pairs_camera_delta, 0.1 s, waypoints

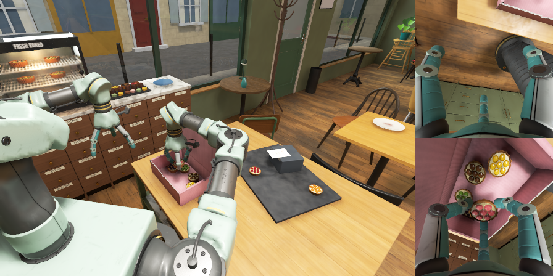R -123 107 918, 3 83 56, -78 37 -51, 45, tips 0 -31 146, 26 14 146, -27 15 146. L -378 23 851, 1 84 54, 98 9 -15, 142, tips 0 82 147, 71 -41 147, -71 -41 147. Base. Camera 687, 0 -84 -54

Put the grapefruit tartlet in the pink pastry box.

R: position x=+0 y=+59 z=+38 rotation rx=-0.1 ry=-3.8 rz=-2.5 grip=-14 thumb thumb_x=+0 thumb_y=+4 thumb_z=-1 index index_x=-4 index_y=-2 index_z=-1 middle middle_x=+6 middle_y=-4 middle_z=-2 | L: position x=+1 y=+0 z=+0 rotation rx=+0.1 ry=+0.0 rz=+0.1 | base forward=+0 left=+0 turn_left=+0.0
